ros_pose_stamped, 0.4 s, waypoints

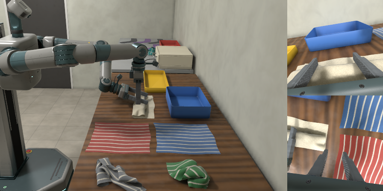R 759 -309 128, 0 0 -100, -1 -100 0, 45. L 806 -74 42, 95 -1 -31, -2 -100 -1, 109. Base. Camera 753 -1606 676, 2 93 -37, 100 -2 2
right_pose: {position: {x: 0.7589, y: -0.3088, z: 0.1285}, orientation: {x: -1.000, y: 0.004, z: -0.002, w: 0.000}}
right_gripper: {position: 0.0449}
left_pose: {position: {x: 0.8063, y: -0.0743, z: 0.0417}, orientation: {x: 0.810, y: -0.008, z: 0.586, w: 0.003}}
left_gripper: {position: 0.1092}
base: {forward: 0.0000, left: 0.0000, turn_left: 0.000}

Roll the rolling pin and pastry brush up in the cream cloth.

right_pose: {position: {x: 0.7594, y: -0.3093, z: 0.1276}, orientation: {x: -1.000, y: 0.004, z: -0.002, w: 0.000}}
left_pose: {position: {x: 0.8163, y: -0.0745, z: 0.0337}, orientation: {x: 0.812, y: -0.005, z: 0.583, w: 0.003}}
base: {forward: -0.0001, left: -0.0002, turn_left: 0.000}
